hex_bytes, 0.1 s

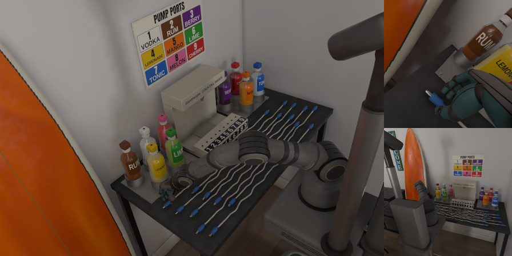R -213 1045 874, -7 100 -7, -75 0 66, 24, tips 13 21 105, 20 58 105, 5 58 105. Base. Camera 1072, -7 62 78, 99 11 0

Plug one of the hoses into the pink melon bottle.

7F4800802800800800B37800800800800800800800800800800800800
